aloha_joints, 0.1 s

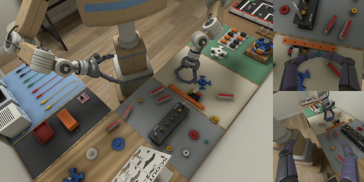R joints 38 45 -42 106 -72 16 135, 304 -116 240, -15 82 -55, 98 8 -16, 126, tips 0 -74 146, 0 74 147. L joints 17 41 -38 103 -53 -36 145, 371 210 69, 34 -36 -87, -73 -69 0, 10, tips 0 14 129, 0 -13 130. Torso joints 635. Base. Camera 830 -109 865, -52 7 -85, 26 96 -8
[0.291, 0.710, -0.656, 1.796, -0.932, -0.635, 2.528, 0.08, 0.000, 0.014, 0.129, 0.000, -0.013, 0.130, 0.670, 0.781, -0.731, 1.848, -1.265, 0.273, 2.364, 1.00, 0.000, -0.074, 0.146, 0.000, 0.074, 0.147, 0.635, 0.000, 0.000, 0.000]

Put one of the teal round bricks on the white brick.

[0.469, 0.698, -0.665, 1.520, -1.046, -0.414, 2.327, 0.00, 0.000, 0.008, 0.125, 0.000, -0.001, 0.124, 0.669, 0.783, -0.730, 1.851, -1.264, 0.273, 2.365, 1.00, 0.000, -0.074, 0.146, 0.000, 0.074, 0.147, 0.635, 0.000, 0.000, 0.000]
